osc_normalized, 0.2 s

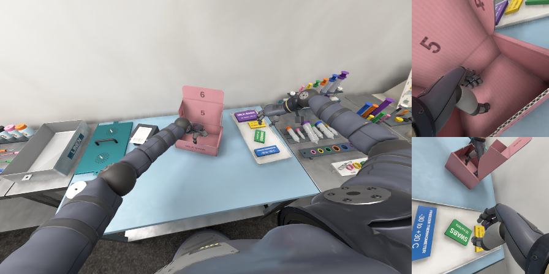R 521 -508 977, 14 -11 -98, 62 79 0, 37, tips 15 21 125, 21 73 125, 4 72 126, -13 73 122, -28 75 110. L 623 -154 878, 0 -1 -100, -72 70 -1, 53, tips 14 -13 125, 21 -81 125, 4 -81 125, -12 -81 121, -28 -83 109. Base. Head -19 50. Camera 119 -25 1494, 61 -21 -76, -33 -94 0

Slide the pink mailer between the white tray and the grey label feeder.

[0.000, 0.000, 0.000, 0.000, 0.000, 0.000, 0.24, 0.000, 0.000, 0.000, 0.000, 0.000, 0.000, 0.000, 0.000, 0.000, 0.000, 0.000, 0.000, 0.000, 0.000, 0.000, 0.000, 0.000, 0.000, 0.000, 0.000, 0.000, 0.22, 0.006, 0.002, -0.003, 0.000, 0.000, 0.000, 0.000, 0.000, 0.000, 0.000, 0.000, 0.000, 0.000, 0.000, 0.000, 0.000, 0.000, 0.000, 0.000, 0.000]
